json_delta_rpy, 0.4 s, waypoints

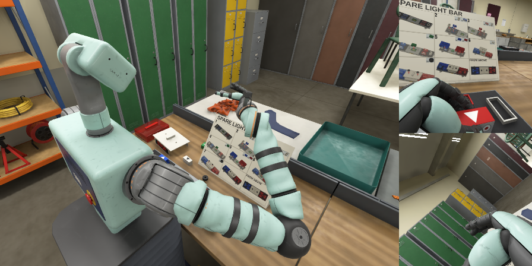R 413 -110 517, -5 99 12, 100 6 -4, 81, tips 13 -10 103, 18 89 104, 3 90 105. L 244 -100 85, 2 -79 -61, -100 -3 0, 21, tips 13 -20 105, 19 -54 106, 4 -55 105. Base. Camera -141 -511 806, 59 57 -57, 69 -73 -1

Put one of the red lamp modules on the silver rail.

{"right": {"position": {"x": -0.2, "y": 0.0, "z": 0.1}}, "left": {"position": {"x": -0.3, "y": -0.2, "z": -8.6}, "grip": 0.08, "thumb": {"thumb_x": 2.1, "thumb_y": -14.2, "thumb_z": -3.7}, "index": {"index_x": -1.0, "index_y": 11.4, "index_z": -3.8}, "middle": {"middle_x": 0.1, "middle_y": 3.0, "middle_z": -1.0}}, "base": {"forward": -0.1, "left": 0.0, "turn_left": 0.0}}
